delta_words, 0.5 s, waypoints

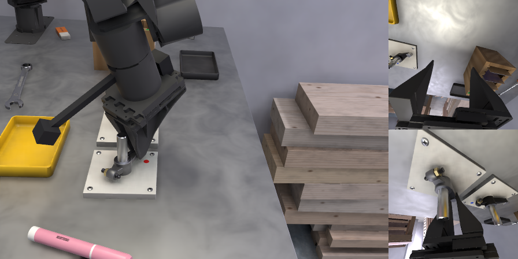R -57 350 476, 26 93 27, -72 1 69, 11. L -159 261 717, 4 100 -2, -9 2 100, 75. Camera 376, 4 54 84, 100 -7 0

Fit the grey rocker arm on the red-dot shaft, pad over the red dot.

R right 8 near 6 cw 18 close 10 L right 0
